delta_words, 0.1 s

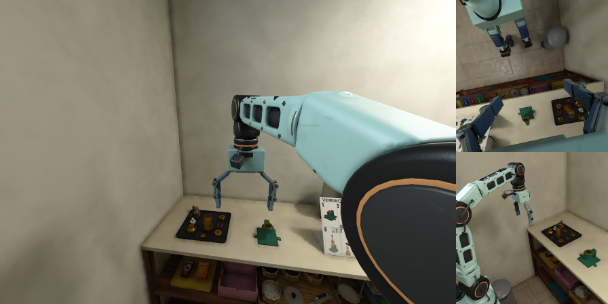R 47 266 398, 0 100 0, -100 0 8, 138. Base. Head 5 14. Camera 1546, 0 24 97, 100 0 0

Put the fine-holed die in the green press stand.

R down 1 away 1 tipaway 0 B539505518
